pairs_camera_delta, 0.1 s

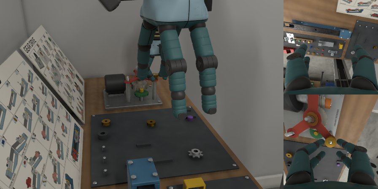R 54 -69 991, 2 92 39, 93 -15 32, 29, tips 19 -23 131, 19 23 131, -19 23 131, -19 -23 131. L 38 -13 361, 2 92 39, -31 -37 88, 112, tips 19 66 131, 19 -66 131, -19 -66 131, -19 66 131. Base. Camera 1286, -2 -92 -39

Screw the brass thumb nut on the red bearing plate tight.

R: position x=+3 y=+0 z=+2 rotation rx=-0.2 ry=-12.2 rz=-5.3 thumb thumb_x=+0 thumb_y=+0 thumb_z=+0 index index_x=+0 index_y=+0 index_z=+0 middle middle_x=+0 middle_y=+0 middle_z=+0 ring ring_x=+0 ring_y=+0 ring_z=+0 | L: position x=+0 y=+0 z=+0 | base forward=+0 left=+0 turn_left=+0.0
